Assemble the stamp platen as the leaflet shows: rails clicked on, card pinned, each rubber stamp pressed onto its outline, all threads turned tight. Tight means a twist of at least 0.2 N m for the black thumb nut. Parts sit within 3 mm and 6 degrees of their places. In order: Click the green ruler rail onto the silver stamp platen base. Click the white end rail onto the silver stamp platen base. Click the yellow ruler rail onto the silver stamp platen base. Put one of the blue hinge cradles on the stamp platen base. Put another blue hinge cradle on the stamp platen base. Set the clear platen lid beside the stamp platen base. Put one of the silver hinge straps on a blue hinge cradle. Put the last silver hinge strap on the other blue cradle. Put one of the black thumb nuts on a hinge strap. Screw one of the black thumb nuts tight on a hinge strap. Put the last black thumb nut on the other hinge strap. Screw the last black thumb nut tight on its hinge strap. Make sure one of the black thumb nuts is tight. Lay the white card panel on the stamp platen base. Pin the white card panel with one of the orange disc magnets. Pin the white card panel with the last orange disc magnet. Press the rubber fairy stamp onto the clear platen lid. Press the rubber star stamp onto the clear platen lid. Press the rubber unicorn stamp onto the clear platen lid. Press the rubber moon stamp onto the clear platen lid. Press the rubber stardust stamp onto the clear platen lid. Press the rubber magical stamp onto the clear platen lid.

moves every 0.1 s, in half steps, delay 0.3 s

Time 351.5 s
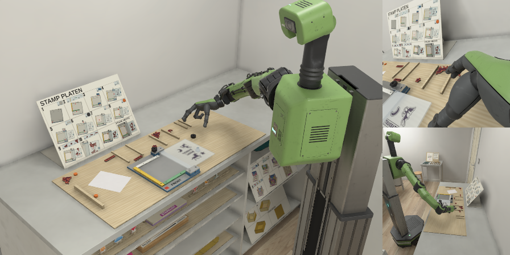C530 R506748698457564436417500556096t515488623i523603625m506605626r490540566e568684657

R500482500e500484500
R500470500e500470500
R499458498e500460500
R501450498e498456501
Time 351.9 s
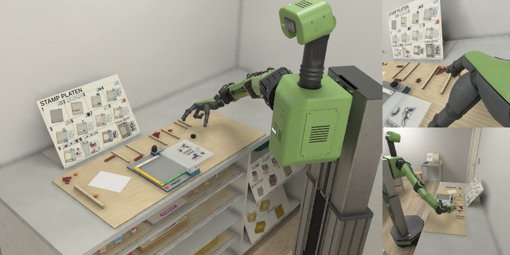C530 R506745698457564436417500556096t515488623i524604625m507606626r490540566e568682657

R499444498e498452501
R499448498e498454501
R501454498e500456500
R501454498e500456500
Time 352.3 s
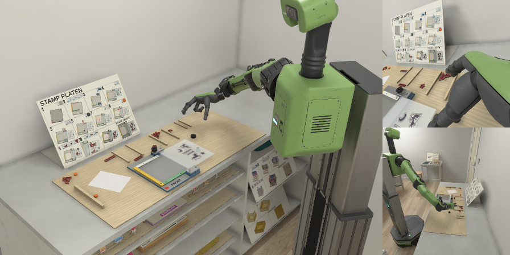C530 R506736698457563436417500556096t515488623i524604625m507606626r490540566e568673657

R501454496e500456500
R501452496e500456500
R501454498e500456500
R501454498e500456500
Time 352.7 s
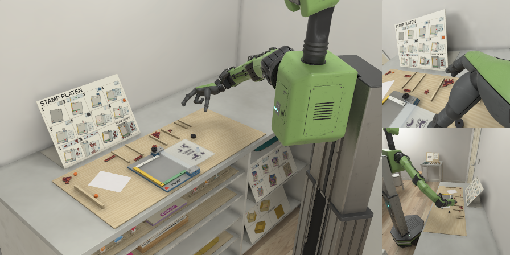C530 R506726698457563435417501556096t515488623i524604625m507606626r490540566e568663657

R501454498e500456500
R501454498e500456500
R499456498e500456500
R499462498e502460499
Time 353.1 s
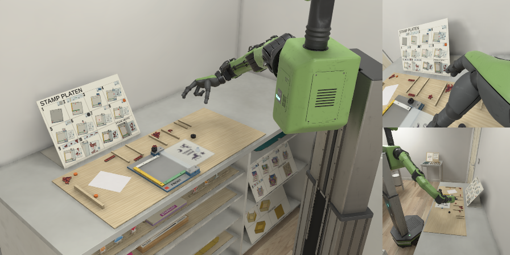C530 R506716698457563435417501556096t515488623i524604625m507606626r490540566e568653657

R499474498e501470498
R499488498e502486499
hold
hold
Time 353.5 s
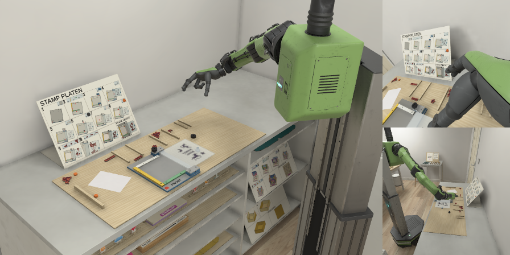C530 R506708698457564436417500556096t515488623i524604625m507606626r490540566e568644657

hold
hold
hold
R488518503509506502500t500508502i500496501m500497500
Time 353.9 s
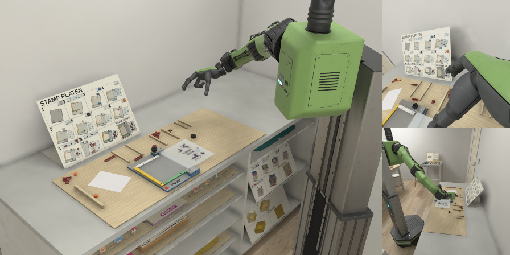C530 R506708698457564436417500556096t515488623i524604625m507606626r490540566e568644657

R474542505517512501500t500517502i500488501m500489500
R460562507523518502500
R450572508529524500500t499511500i500493499m500489500
R441582504534528497500t499510500i500493499m500489500
R437586499535530492500t500511499i500491499m500489499
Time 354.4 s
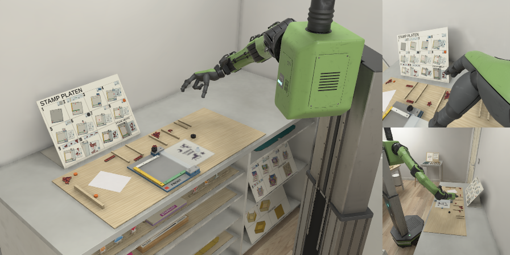C530 R502714699453568444421495561082t516500625i523595627m507599626r490540566e568647655

R437584489535532484500t500511500i500489500m500488500
R438580478533530478500t500510500i500488500m500488500
R442572464530528473500t500508500i500488500m500488500
R447566450524526468500t500504499i500497500m500497499
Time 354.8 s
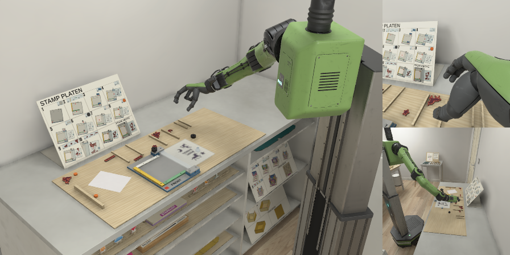C530 R488734700448582477436481574053t515515624i523583625m507583625r490540566e566657649

R451554437521524463500t502520495i499490498m499490497r500500498
R456542425515520458500t500503499i500497499m500497499r501500500
R466526414511516457500t502517496i499489498m500489498r500500498
R473514410505512459500t499491502i501502501m500502502r500500501
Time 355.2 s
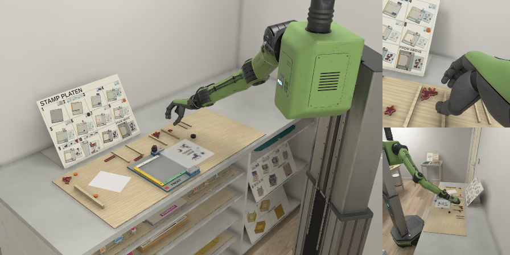C530 R478748692463593499445479581036t515523624i523574625m506574625r490540566e560668640

R482504422501506465500
R489500439499504473500
R495500466500502484500
R499500488
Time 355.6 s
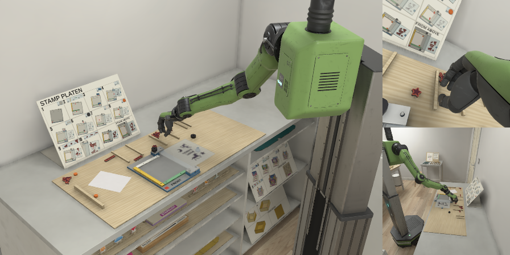C530 R472753674493599508449489585021t516531623i523567625m506567625r490540565e552675631

hold
hold
hold
hold
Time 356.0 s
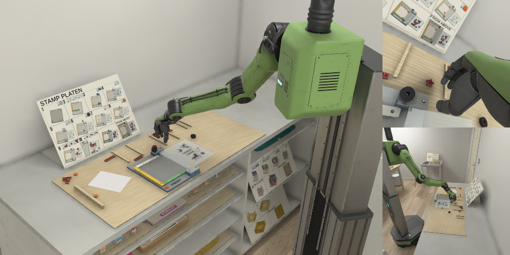C530 R471753668503600508449495586032t515523624i524570625m506570625r490540566e550676629

B500500495
B500500482
B500500464
R503500503 B500500448
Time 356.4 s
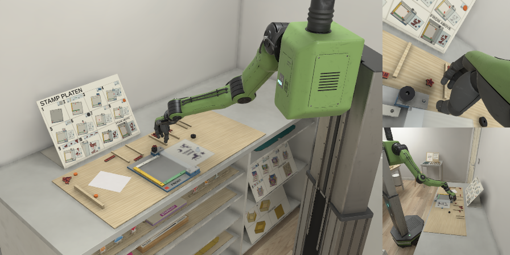C530 R472753669503600508450495586032t515523624i524570625m506570625r490540566e550676629

B500500439
B500500439
B500500446
B500500458
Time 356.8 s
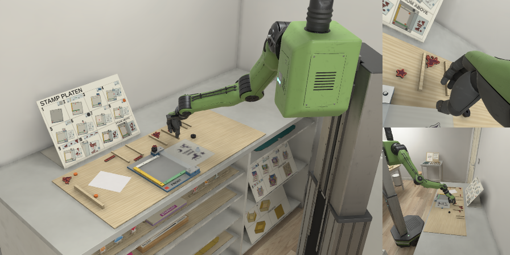C530 R491753685504600507462495592032t515523624i524570625m506570626r490540566e563676635

B500500475
R498500499
R497500497
R497498497500500500500
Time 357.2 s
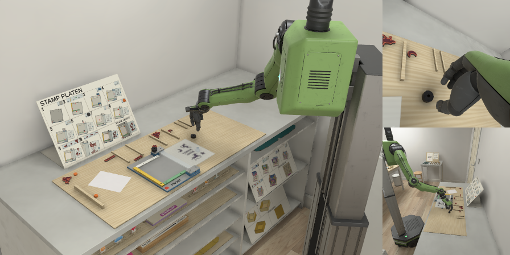C530 R511753698505600507474495597032t515523624i524570625m506570626r490540566e575676638

hold
hold
hold
R491516496496498501500
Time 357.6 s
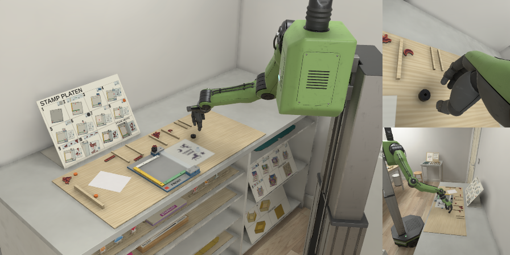C530 R511753697504600507474495597032t515523624i524570625m506570626r490540566e575676638

R480532495494496502500
R475536492492496502500
R478534494494496502500
R487526497497498503500
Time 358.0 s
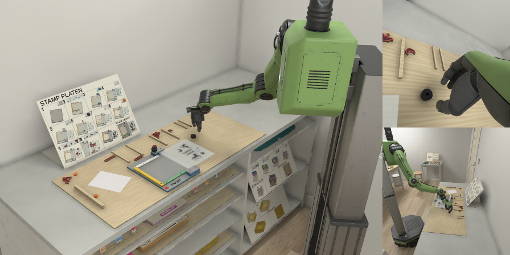C530 R509757697504600504473497596032t515523624i524570625m506570626r490540566e571676636

R498516499
R502512499499500502500
R502512499499500502500
R500510500499500502500
